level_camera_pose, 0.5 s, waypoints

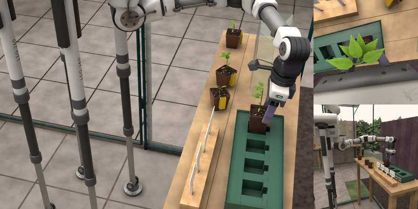R 318 846 1002, -17 99 4, 22 -1 98, 56. Base. Camera 958, 0 63 78, 100 0 0
R579712501483599504522499598056 B500500500

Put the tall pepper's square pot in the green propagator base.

R580718501483599504522499598051
